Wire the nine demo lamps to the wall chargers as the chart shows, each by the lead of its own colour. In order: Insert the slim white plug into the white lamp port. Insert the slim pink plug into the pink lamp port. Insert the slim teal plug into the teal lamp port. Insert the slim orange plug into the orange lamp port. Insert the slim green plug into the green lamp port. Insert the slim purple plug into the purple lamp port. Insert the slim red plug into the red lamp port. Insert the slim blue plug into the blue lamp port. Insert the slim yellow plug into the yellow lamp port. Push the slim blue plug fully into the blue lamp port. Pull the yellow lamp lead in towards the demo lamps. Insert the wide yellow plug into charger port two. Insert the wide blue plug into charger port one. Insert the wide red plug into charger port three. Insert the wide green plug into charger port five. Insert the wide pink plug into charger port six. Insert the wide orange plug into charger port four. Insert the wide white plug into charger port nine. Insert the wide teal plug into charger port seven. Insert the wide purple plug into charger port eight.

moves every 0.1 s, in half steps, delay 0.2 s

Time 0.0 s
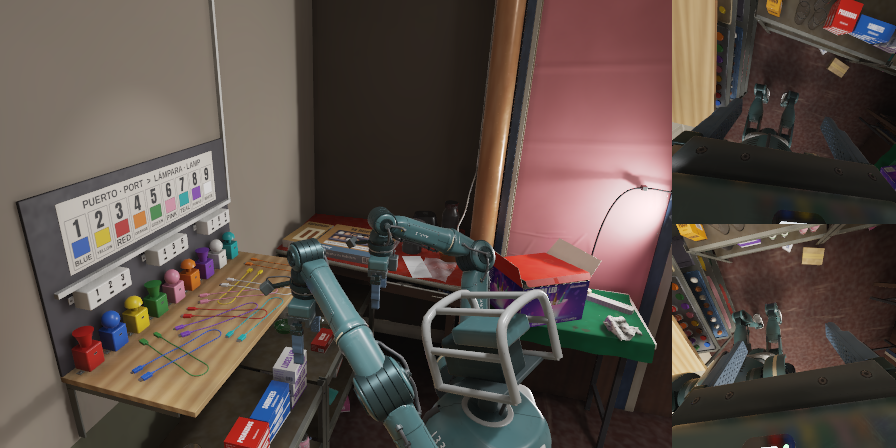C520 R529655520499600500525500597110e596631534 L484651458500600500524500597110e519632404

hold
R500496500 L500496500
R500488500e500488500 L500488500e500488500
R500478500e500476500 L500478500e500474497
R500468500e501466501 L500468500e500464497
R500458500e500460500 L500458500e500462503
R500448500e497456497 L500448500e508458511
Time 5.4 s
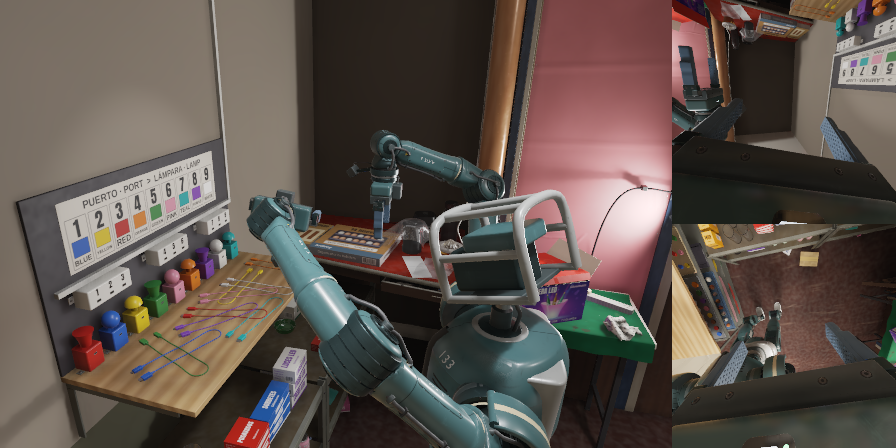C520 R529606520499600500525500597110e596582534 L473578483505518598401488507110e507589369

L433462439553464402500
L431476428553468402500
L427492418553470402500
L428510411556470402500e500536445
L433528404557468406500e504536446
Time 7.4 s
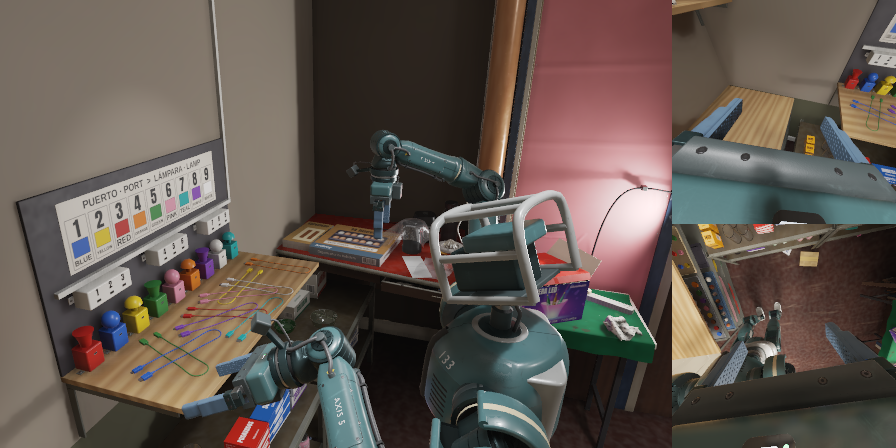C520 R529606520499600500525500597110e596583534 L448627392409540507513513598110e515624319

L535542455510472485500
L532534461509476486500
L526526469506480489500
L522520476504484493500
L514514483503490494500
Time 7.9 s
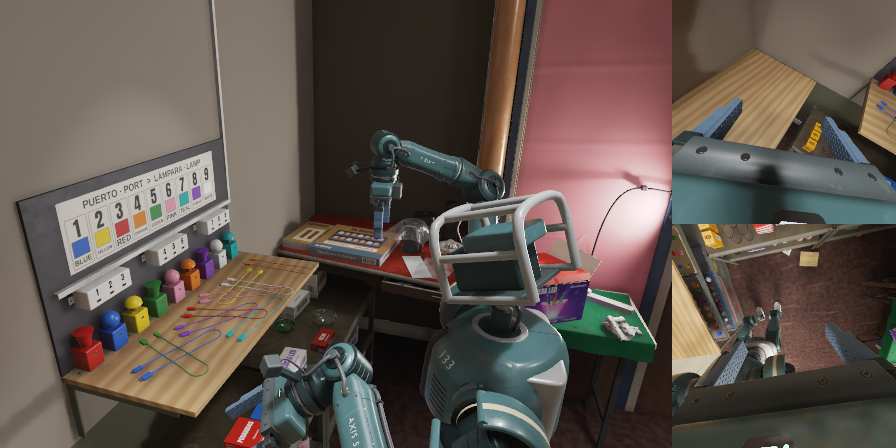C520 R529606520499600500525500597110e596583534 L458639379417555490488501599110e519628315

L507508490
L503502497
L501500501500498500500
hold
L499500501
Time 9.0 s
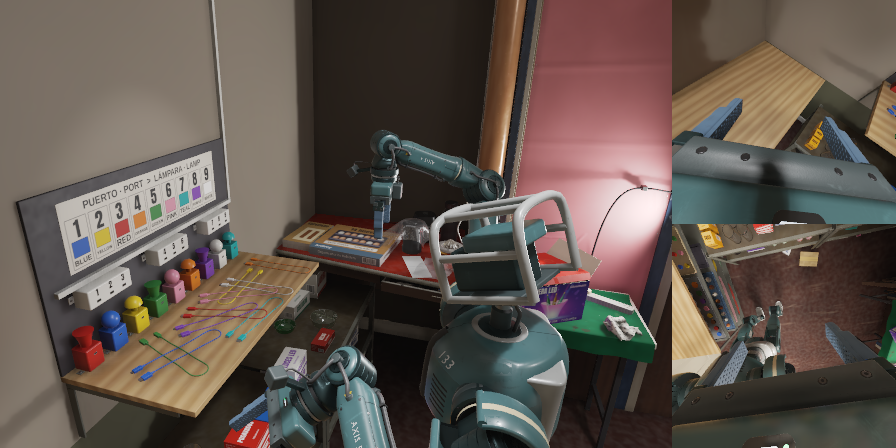C520 R529606520499600500525500597110e596583535 L460641377420558485482500598110e520629315

B513486477
B517483471
B520480466
B522478460
R499500501 B524475455
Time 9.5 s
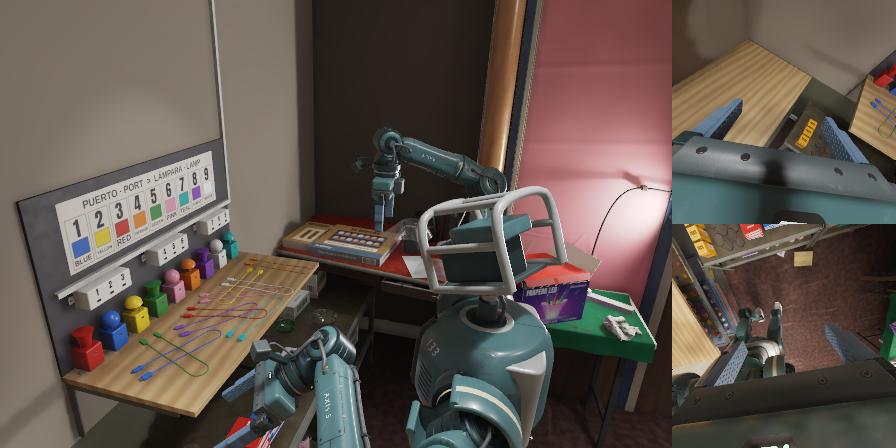C520 R532606533499600500533500594110e599583541 L451641396419558492490500600110e507629327

B527472451
B529469448
B531467444
B533465440
B535463437
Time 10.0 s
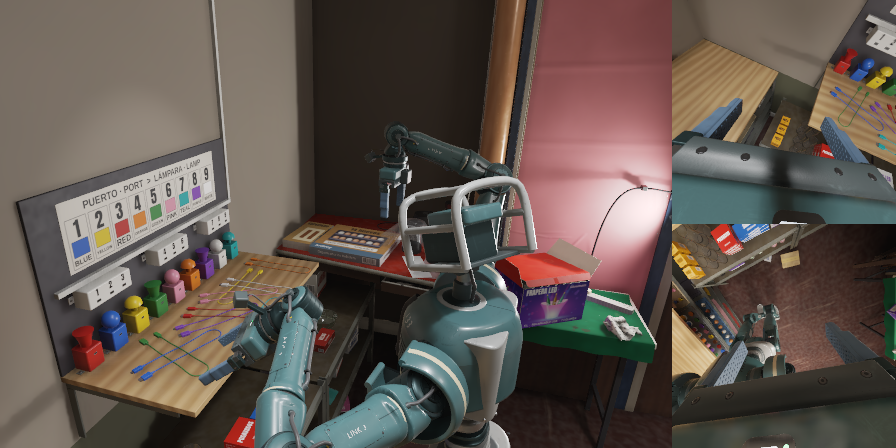C520 R541606559499600501549500587110e609583554 L437641439419558507508500600110e481629359

B536461434
B537460432
B538459431
B538459430
B538458429
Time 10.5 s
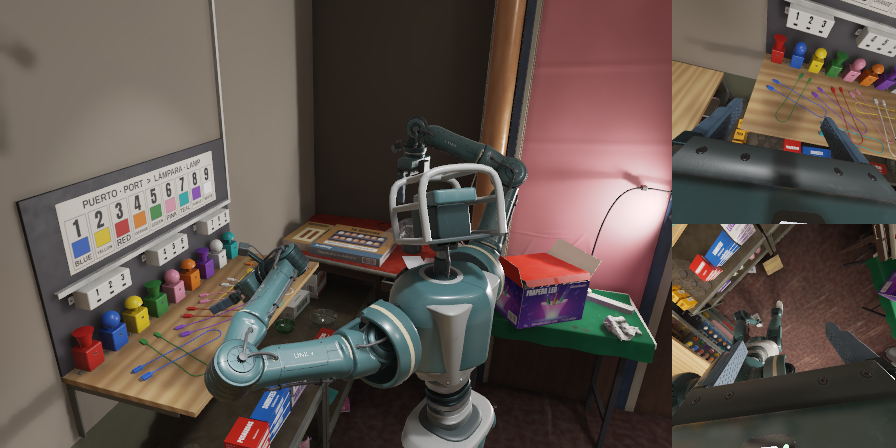C520 R562606592499600501569500572110e625583570 L432642501423558526532500595110e455629411

B539458428
B539458429
B538459430
B537459431
B536461433
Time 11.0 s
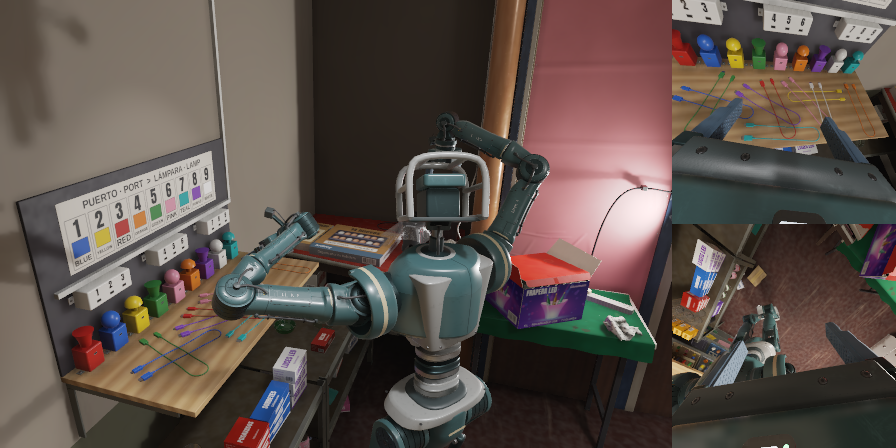C520 R592606620499600501586500551110e648583582 L443642567432558546556500583110e442629475

B536462436
B534464438
B533465441
B531467444
B529470449
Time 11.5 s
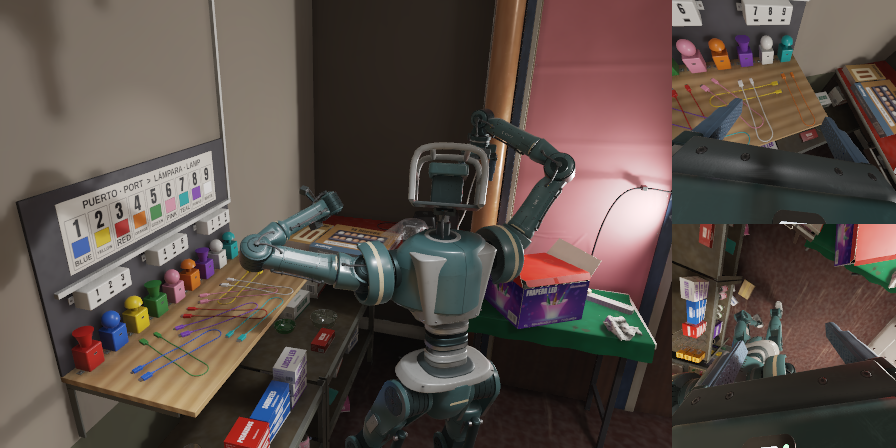C520 R626606638500600501596500529110e671583588 L468642623446558561575500567110e444629535

B526473453
B524476457
B521478462
B518481467
B515485473
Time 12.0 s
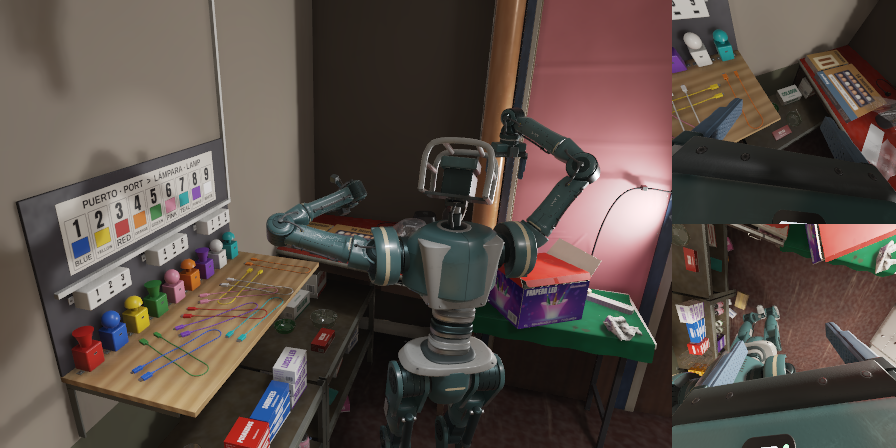C520 R653606646500600501599500511110e689583589 L495641660457558570585500552110e457629579

B512488478
B509491484
B506494490
hold
hold
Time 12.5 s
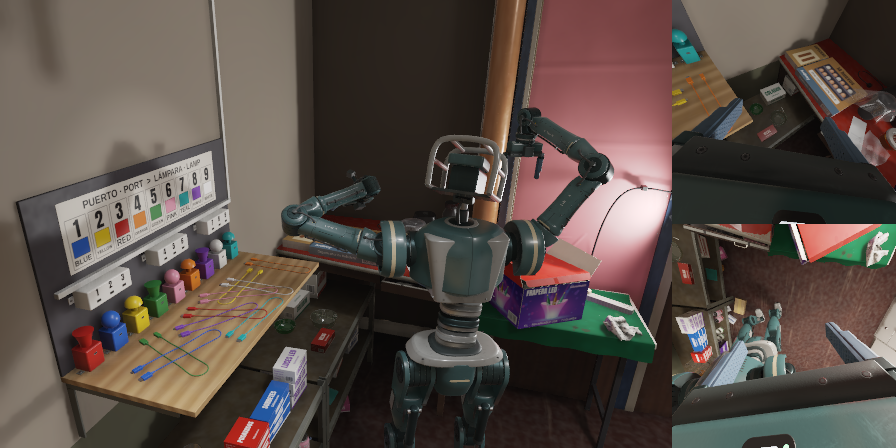C520 R666606648500600501600500502110e698583587 L510641675464558573590500545110e466629600

hold
L472512491499494499495
L445526486496488499488
L421536479494484497500
L410542473493480496489
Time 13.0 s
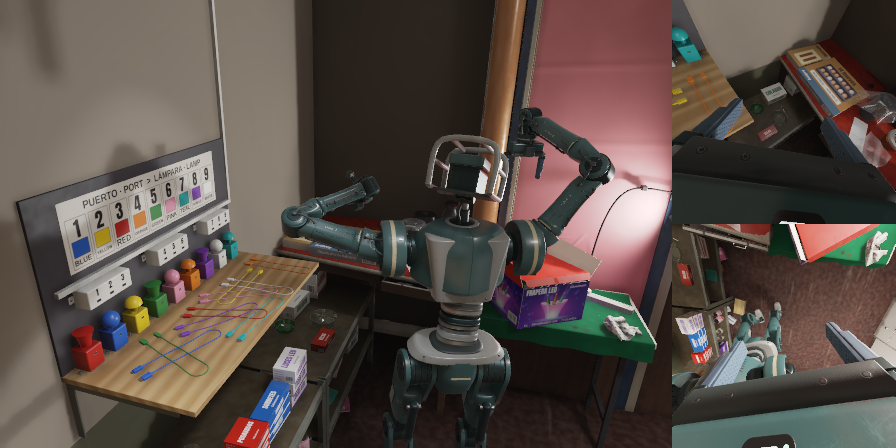C520 R667606648500600501600500502110e699582587 L507643674462558572588500547106e466631600

L406544471493478496500
L406542474493478496493
L406542474493478496500
L404544473493478496492
L406544471494480494500e507542446
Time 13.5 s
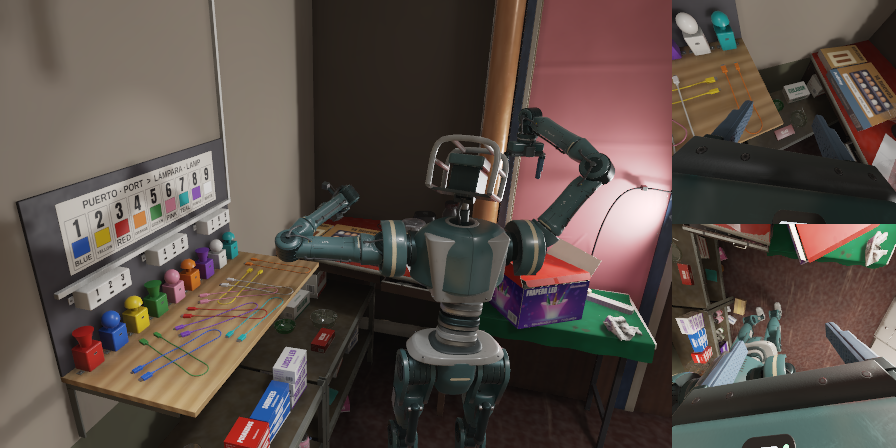C520 R667606648500600501600500502110e699583587 L482654668452564560578500562083e462645584

L407542473494480494493e507542452
L407542473494478494500
L407542473494478494493
L407542473494478494500
L407544473494480494492
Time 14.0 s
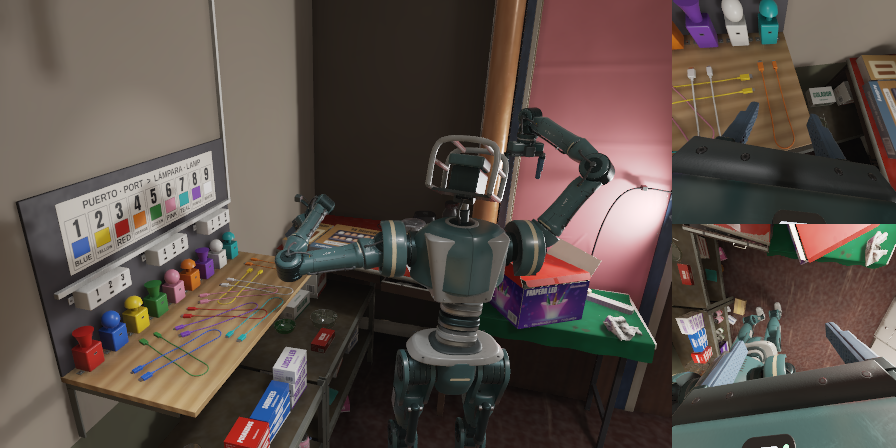C520 R667606648500600501600500502110e699583587 L457666660446570546564500576064e464655570

L407544473496480493500e507518482
L409542471497478494493
L410542473497478494500
L407542473496480493493
L409542474496480493500
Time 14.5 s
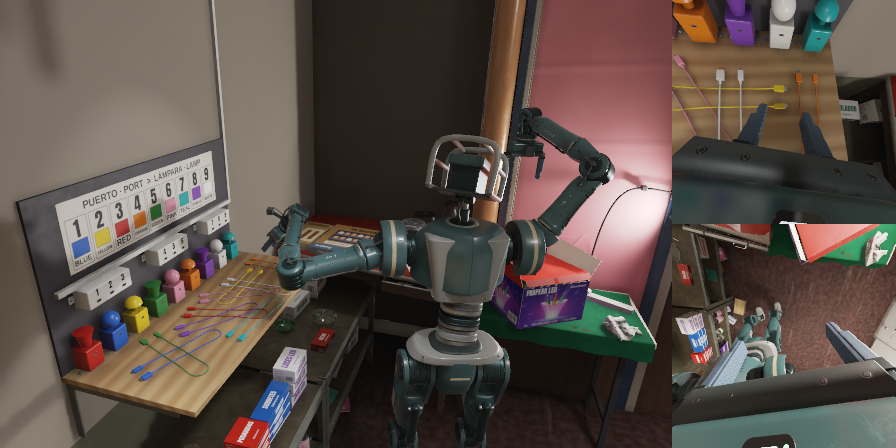C520 R667606648500600501600500502110e699582587 L432678652442575532548500588046e466659564

L411542474497478494493e497498511
L414540474497480494500
L421534479497482494500
L441526485499486496500
L463516491500492497500
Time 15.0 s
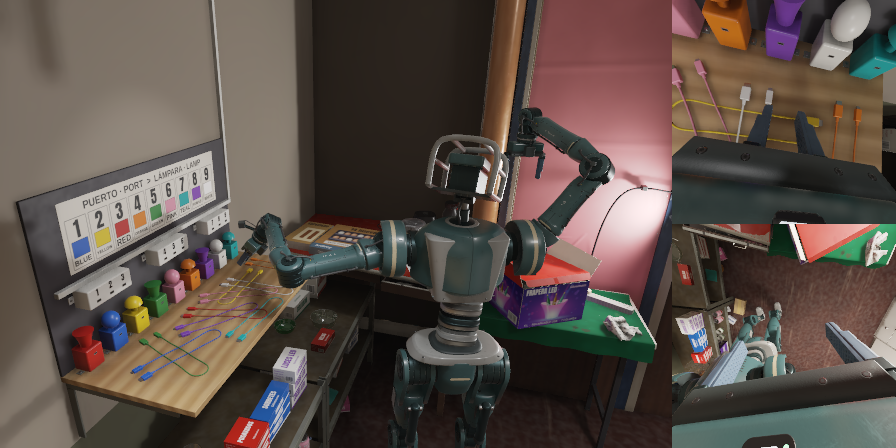C520 R667606648500600501600500502110e699583587 L407690644443580518531500595032e465658565

L482506495501496499500
L496502499500498500497
hold
L501500501
hold
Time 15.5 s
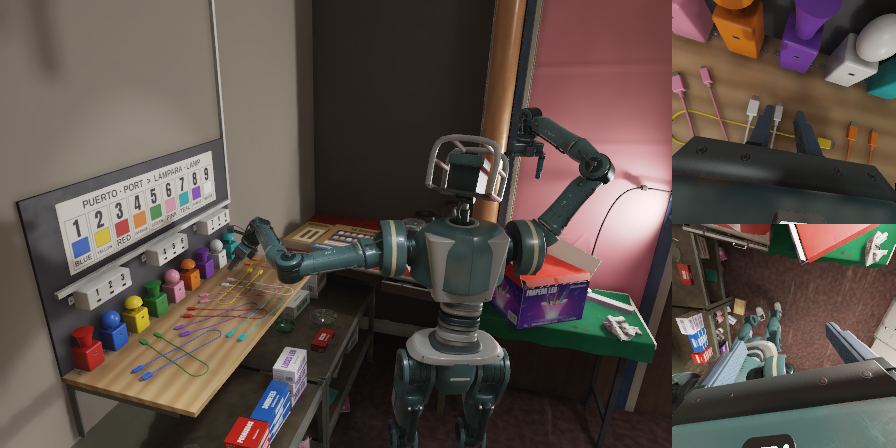C520 R667606648500600501600500502110e699583587 L400693642444581514525500597029e464656568

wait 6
L501500501
hold
hold
hold
L494530497500502497500
L489556494
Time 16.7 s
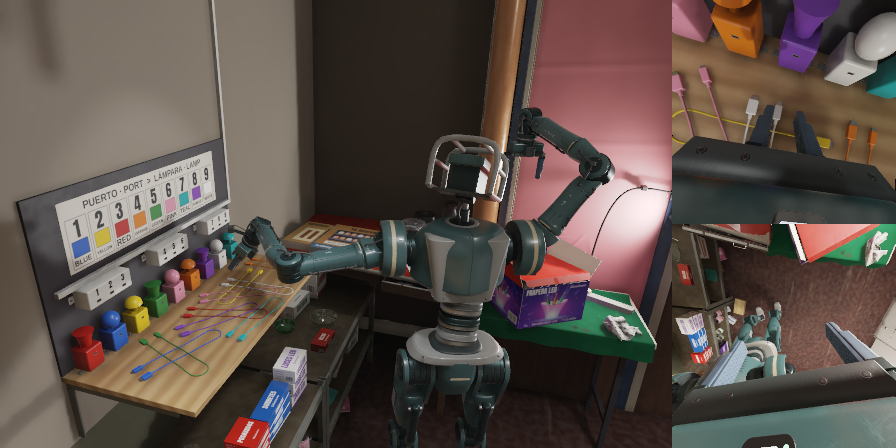C520 R667606648500600501600500502110e699583587 L401693643444581514525500597029e464656568

L487560496500502497500e501506499
L492546500e500504503
L497524500e499502504
L500508500e500500500
Le500502500
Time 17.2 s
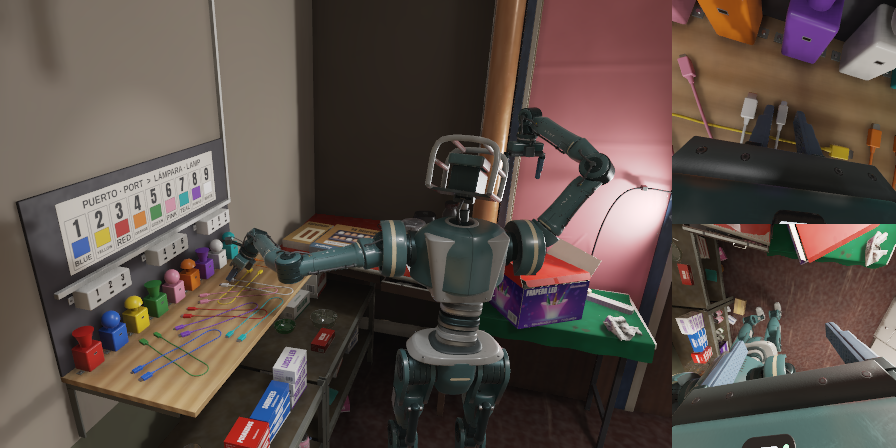C520 R667606648500600501600500502110e699583587 L398705642445582515526500597029e464657568

L500500500500500500471
hold
hold
hold
hold
hold
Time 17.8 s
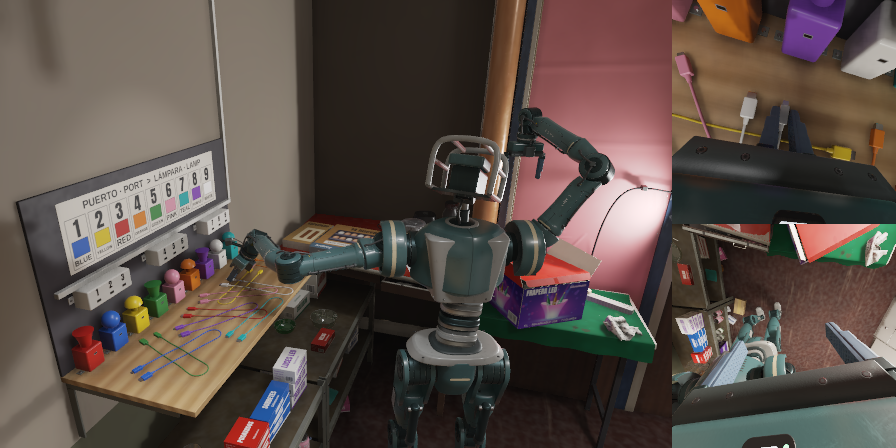C520 R667606648500600501600500502110e699583587 L398705642445582515526500596013e464657568

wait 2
L500472500
L501442499
L504418499
L503406497
L503396500500500503500
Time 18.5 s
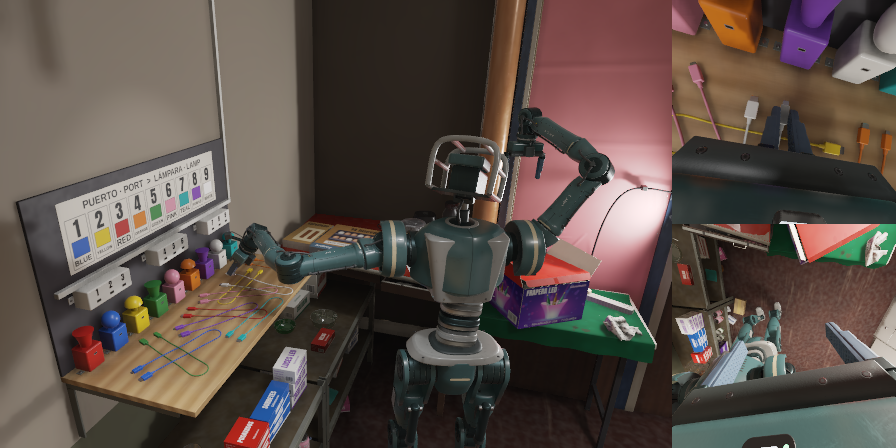C520 R667606648500600501600500502110e699583587 L399697642445582516526499596012e464656568

L503394500501500507500
L504392499503498514500e498498513
L504392499504498521500
L503390500505500526500
L500392500505500526500
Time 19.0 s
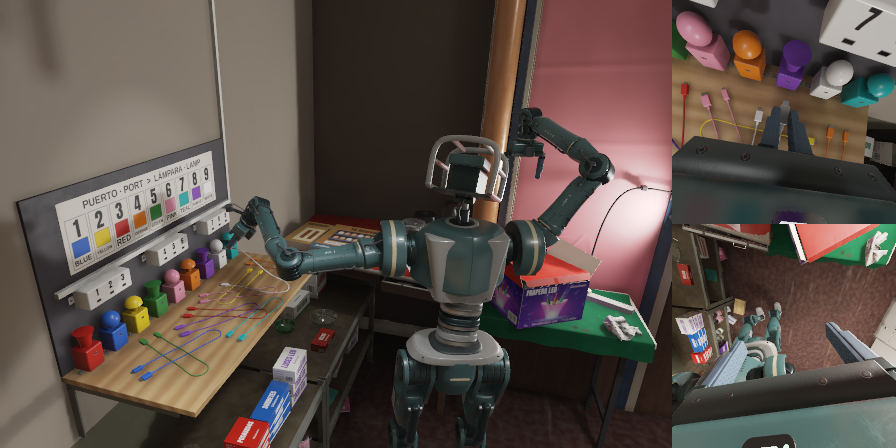C520 R667606648500600501600500502110e699583587 L400669642439578517526500597012e464654570

L500390500507500524500
L503390500507500524500
L503388500508500526500
L500390497508498526500
L499390493508500526500
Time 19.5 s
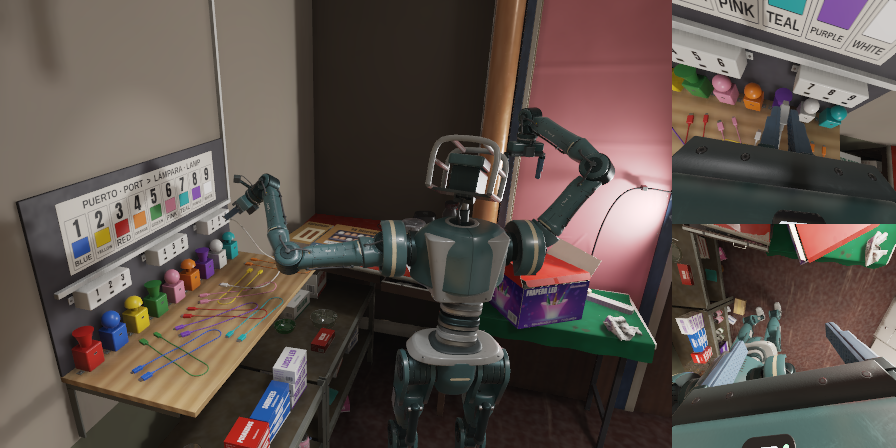C520 R667606648500600501600500502110e699583587 L400639641423561521526500596012e463651574

L499390490507500524500
L499388487505500526500
L499390487507498527500
L499390487508500526500
L497388489508500526500
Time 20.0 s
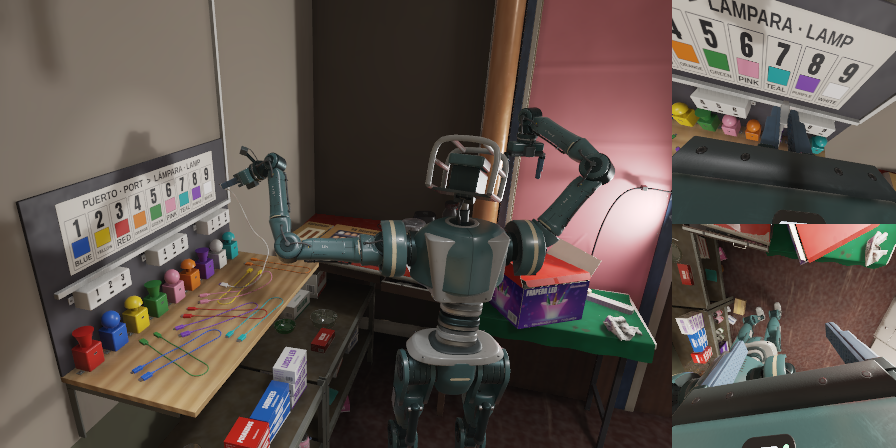C520 R667606648500600501600500502110e699583587 L400608639411540524526501596012e462645580

L497388486508500526500
L497388486508500526500e507462524
L497390486505500523500e508454523
L499390484505498520500
L499392487504500516500
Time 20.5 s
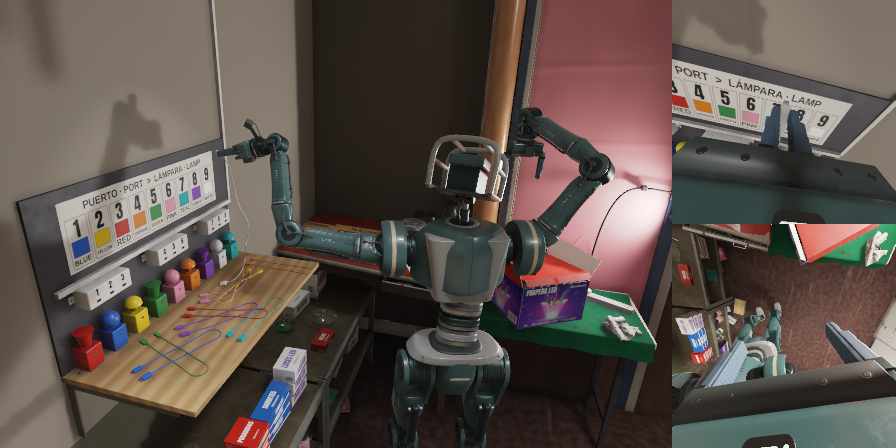C520 R667606648500600501600500502110e699583587 L399578635405517526526500596012e463636588

L497396489503500511500
L497414489
L500436492
L500466494
hold
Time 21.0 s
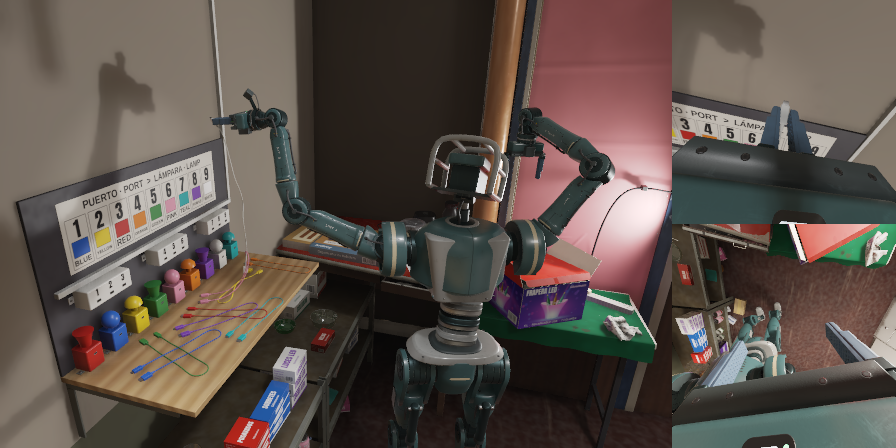C520 R667606648500600501600500502110e699582587 L398552632404507526526500597012e469619597

L499500501
hold
hold
hold
hold
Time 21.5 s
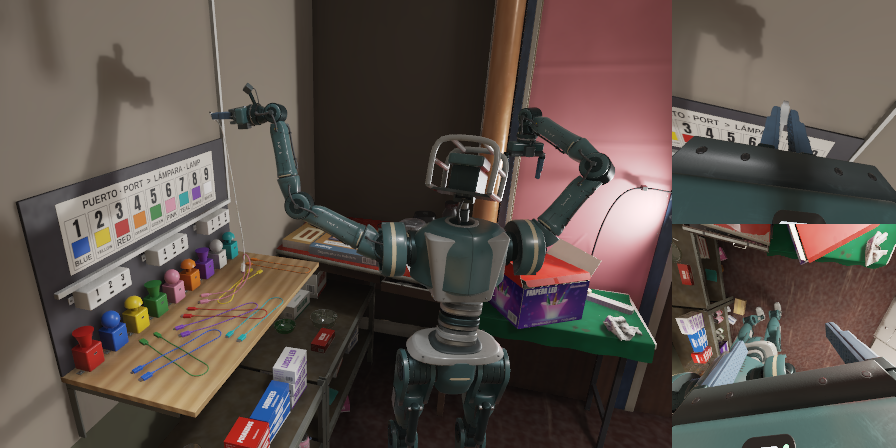C520 R667606648500600501600500502110e699582587 L398549632404507526526500597012e471615598

hold
hold
hold
hold
hold
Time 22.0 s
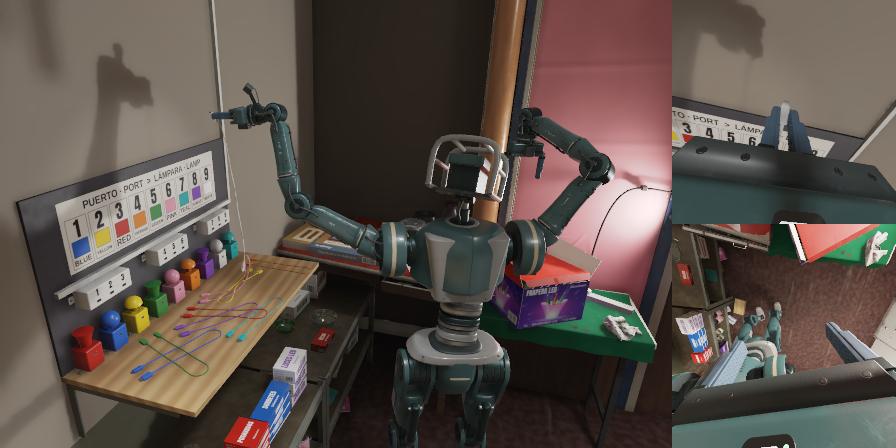C520 R667606648500600501600500502110e699582587 L398549632404507526526500597012e471615598

hold
L513500499500502500500
L527500499500506500500
L538500499500510500500
L542500498500510500500e493508484
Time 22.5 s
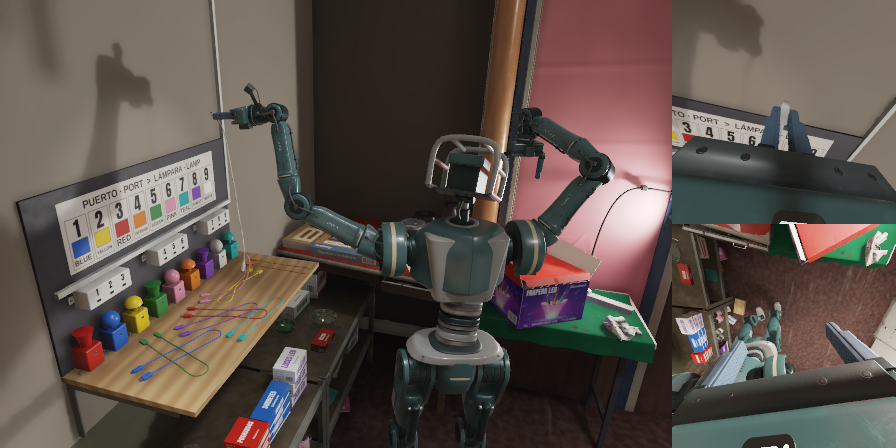C520 R667606648500600501600500502110e699582587 L400549632404507527527500596012e470616598

L545500501499512499500
L547500500500512497500
L551502501500512500500
L555504500500514500500
L558506500500514500500
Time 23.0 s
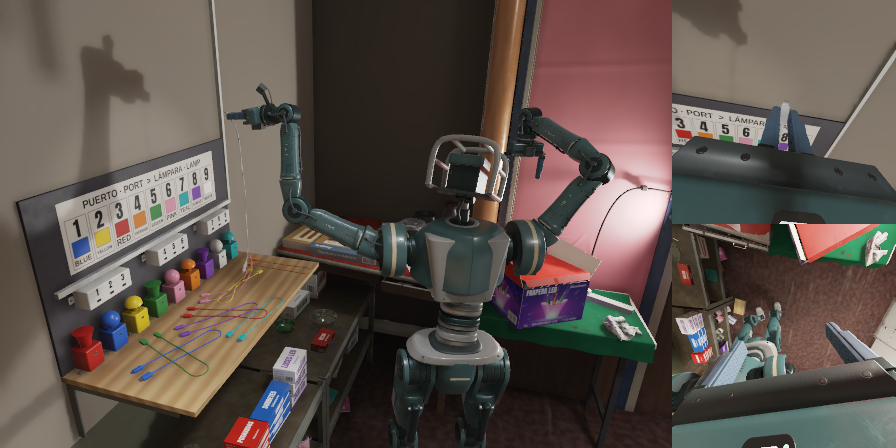C520 R667606648500600501600500502110e699582587 L412549631407507537537500593012e469618596

L559508501500514500500
L554510501499514499500
L550512500499512499500
L547512500500510500500
L545512501500510500500
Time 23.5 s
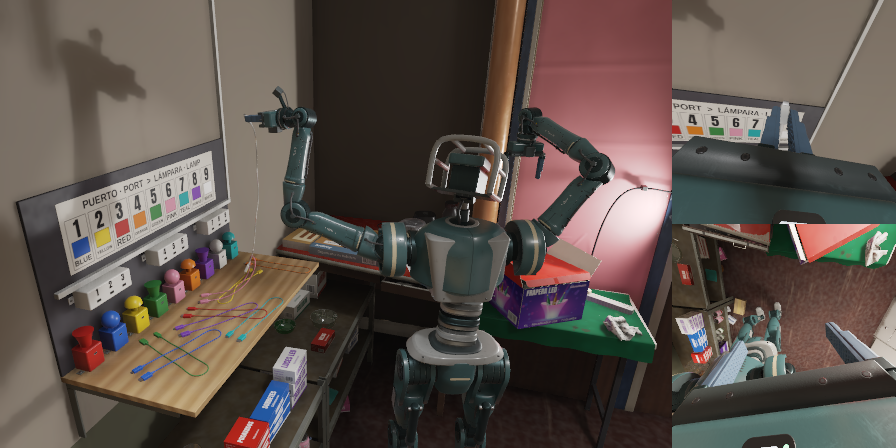C520 R667606648500600501600500502110e699582587 L427551632413507548548501588012e468621594

L541510499499510499500
L537508498500510497500
L528506501501508499500
L518508502500504500500
L508522506
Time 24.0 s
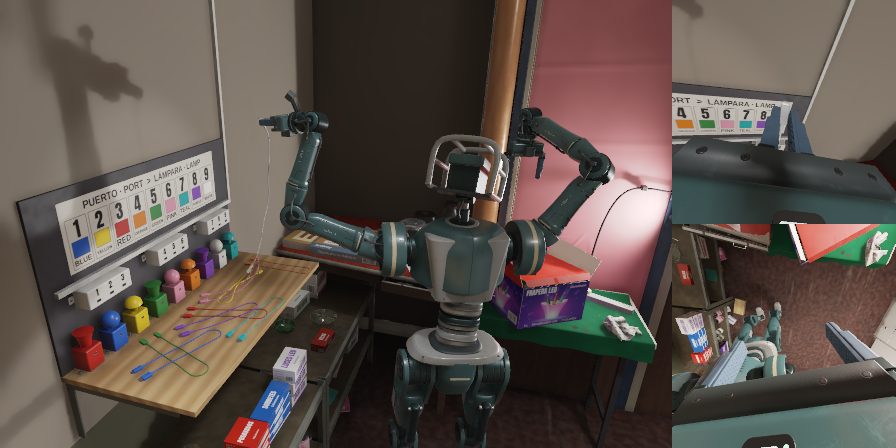C520 R667606648500600501600500502110e699582587 L439554632417507556556500583012e467622594

L503536509
L501538510
L501532510500502500500
L501526507
L501520504
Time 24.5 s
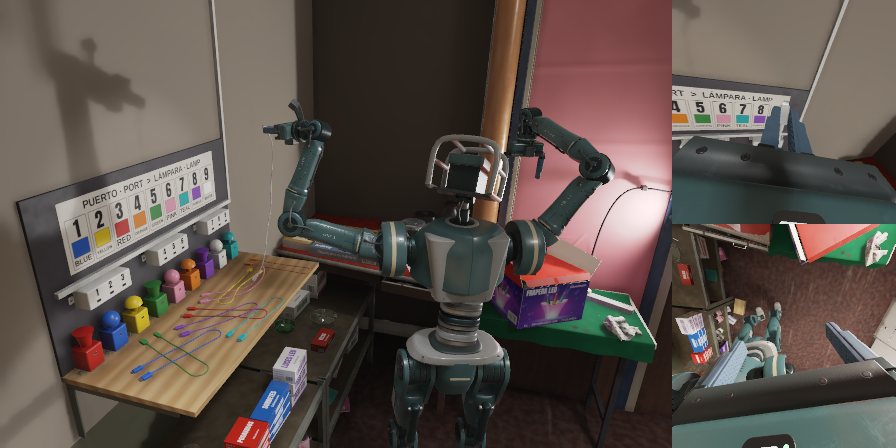C520 R667606648500600501600500502110e699582587 L441561633418507557557500582012e465627592

L503518506
L500518506
L500518506
L500518506
L501520504
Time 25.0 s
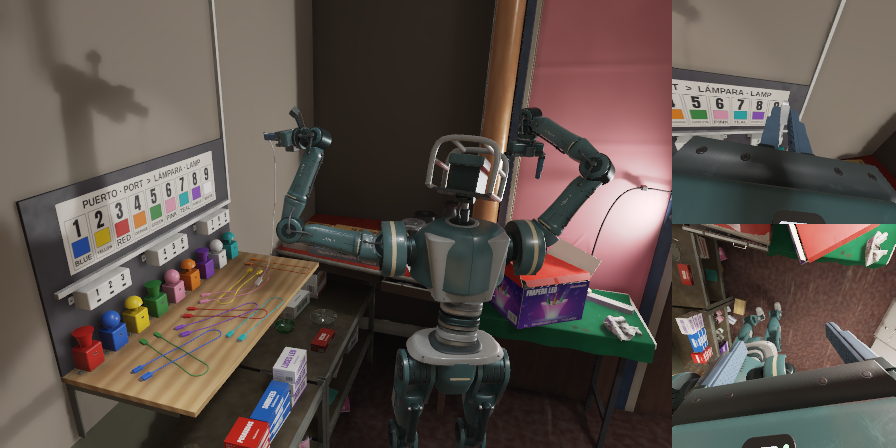C520 R667606648500600501600500502110e699582587 L441567635418507557557500582012e464632589

L501518504
L501510504
hold
L500500500
hold
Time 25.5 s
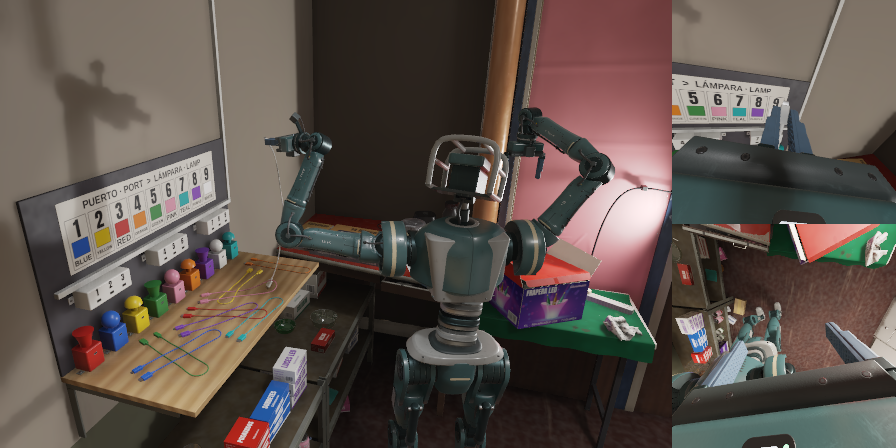C520 R667606648500600501600500502110e699582587 L441571636418507557557500582012e463636587

hold
hold
L500504503
L504526524496506496500
L506552547492512489500
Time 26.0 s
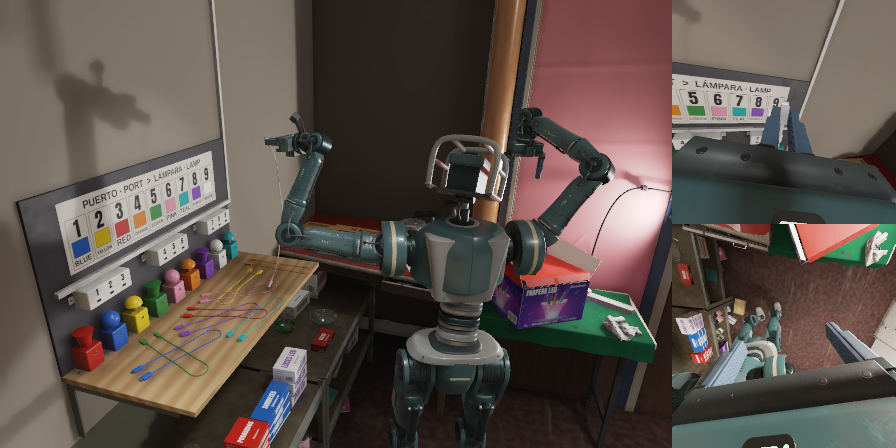C520 R667606648500600501600500502110e699582587 L441571636418507557557500582012e463636587

L509572564488512484500
L511582575486510483500
L514586578486506483500
L513586577486502483500
L513586577485500484500
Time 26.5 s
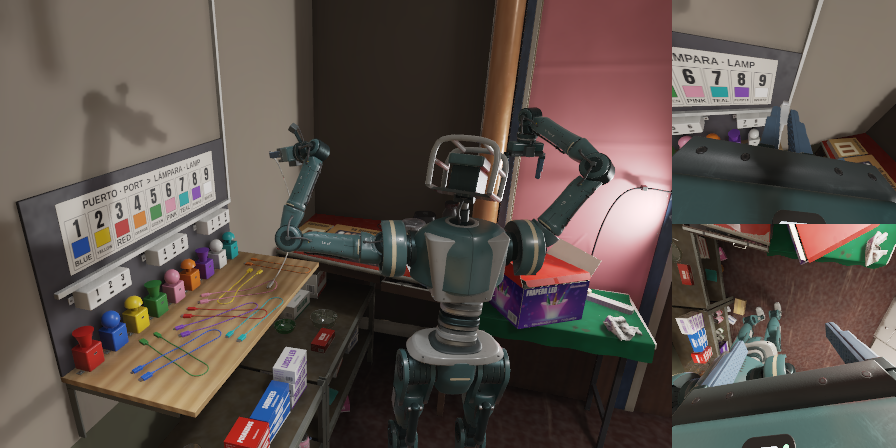C520 R667606648500600501600500502110e699582587 L444587651425522563564500577012e463639586

L511586578485500484500
L513584577488500484500
L511586572488500484500e505492517
L497592558486500483500
L481594538486500483500
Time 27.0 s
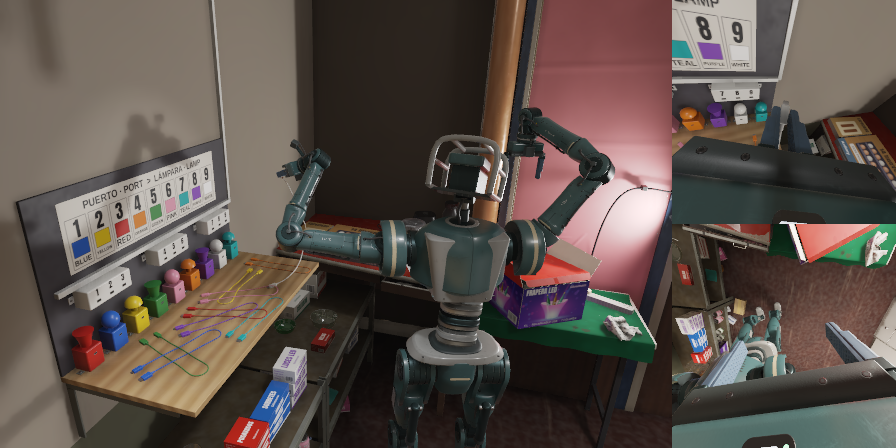C520 R667606648500600501600500502110e699582587 L447611672430541558564500577012e463639590

L462600512485502481500
L449600493486502483500
L445600483486500483500
L444600482483498483500
L445598483485494481500
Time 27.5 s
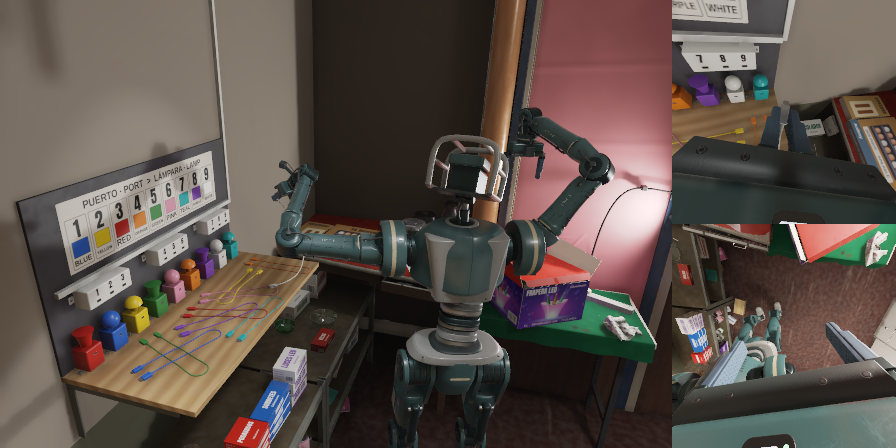C520 R667606648500600501600500502110e699583587 L438638678438559552564500577012e463643587

L444598485486488483500
L445598483486482483500
L444598482488480481500
L440596483490478484500
L434590486493478490500
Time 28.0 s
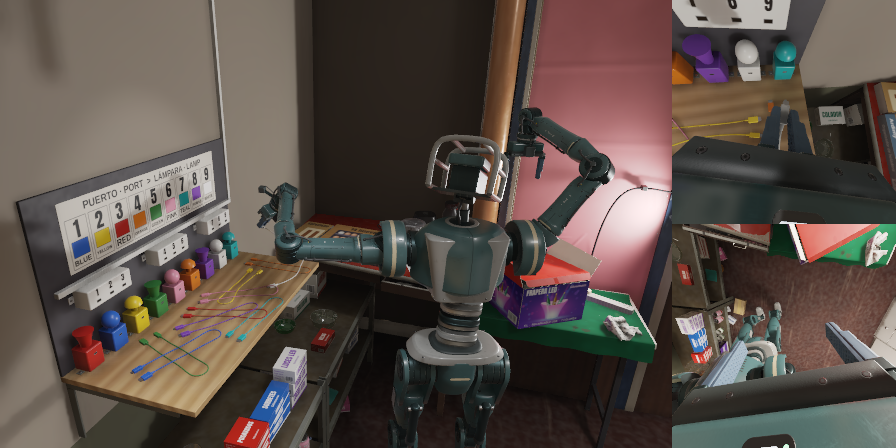C520 R667606648500600501600500502110e699583587 L423665673445575537556500583012e462646582

L430586487497478494500
L427582487500480497500
L428572491500482500500
L432558499500484503500
L446536507500488503500
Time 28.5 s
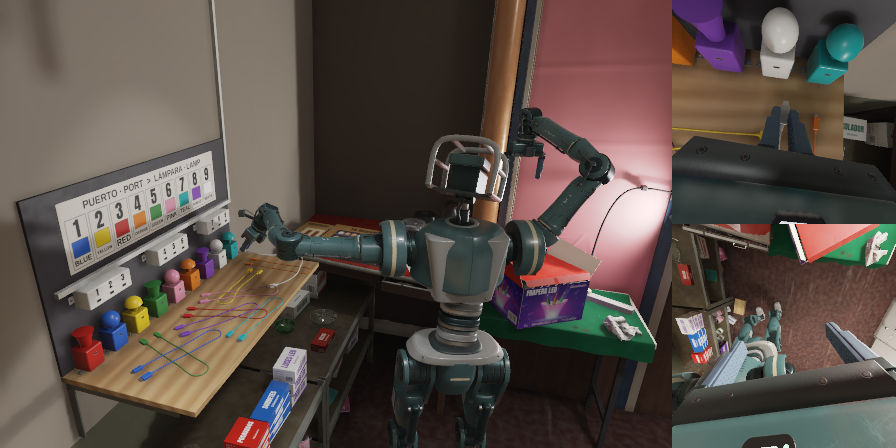C520 R667606648500600501600500502110e699583587 L404688669445581523538500592012e462646587

Re500500500 L462518512501494501500e506492541
L480506508501498501500
hold
L500500500
hold
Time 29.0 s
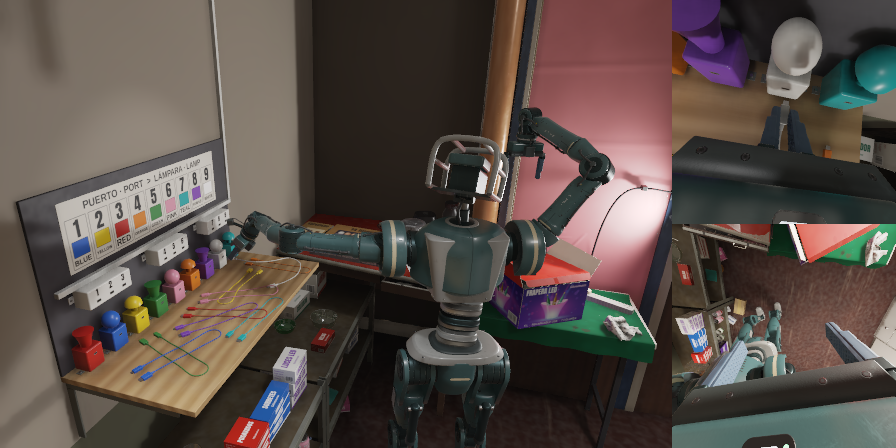C520 R667606648500600501600500502110e699583587 L393696670443580518531500595012e464645597

hold
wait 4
L487496501
L477492500
L480494502
L489500503
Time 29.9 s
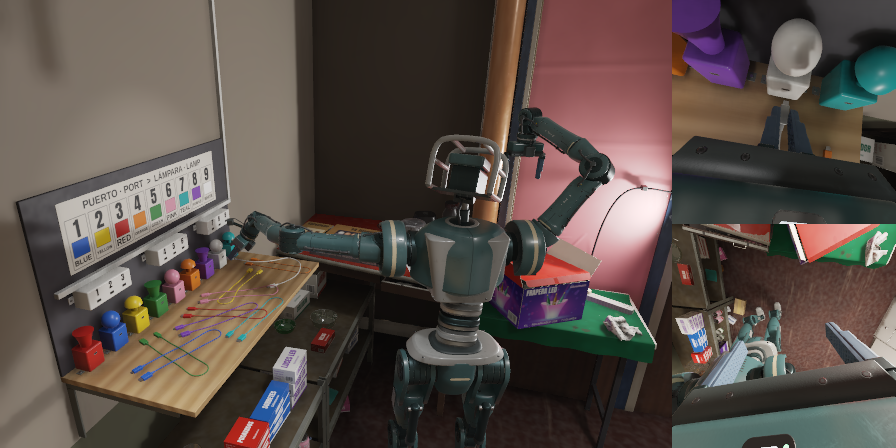C520 R667606648500600501600500502110e699583587 L392695670443580518531500595012e464645597

L491502503
L493502501
L490502501
L487504504
L483504505
